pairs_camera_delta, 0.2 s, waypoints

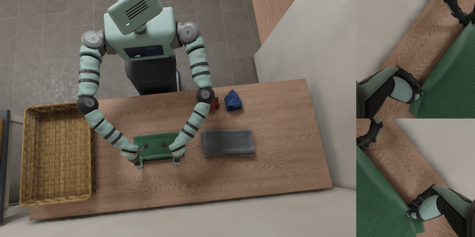R -213 245 1129, -2 -3 100, 18 98 3, 0, tips 14 30 105, 19 43 106, 4 42 105. L -12 222 1134, 2 -10 99, 2 -99 -10, 1, tips 14 -34 103, 18 -48 104, 3 -46 104. Base. Camera 1186, -1 -20 -98

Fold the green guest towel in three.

R: position x=+0 y=+2 z=+0 rotation rx=-0.1 ry=+0.0 rz=+0.0 grip=-1 thumb thumb_x=+0 thumb_y=+8 thumb_z=-3 index index_x=-2 index_y=-2 index_z=-2 middle middle_x=+0 middle_y=+1 middle_z=-1 | L: position x=-1 y=+2 z=-1 rotation rx=-0.4 ry=-0.2 rz=+0.3 grip=-1 thumb thumb_x=+0 thumb_y=-11 thumb_z=-5 index index_x=-1 index_y=+9 index_z=-3 middle middle_x=+1 middle_y=+2 middle_z=-1 | base forward=+0 left=-1 turn_left=+0.0
